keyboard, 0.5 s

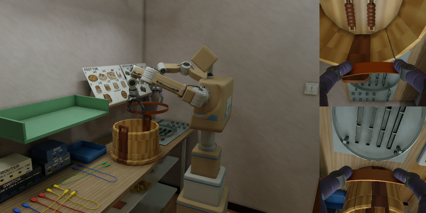R -28 431 1911, -9 96 -26, 94 0 -34, 61, tips 0 -39 146, 0 39 146. L -153 430 1599, 12 96 26, -91 1 41, 61, tips 0 39 146, 0 -38 147. Base. Camera 716, 1 24 97, 100 -2 0

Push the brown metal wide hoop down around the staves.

R> r1 s2 x3 index 0 -1 1 L> s2 x15 index 0 1 0 B -21 115 11.4
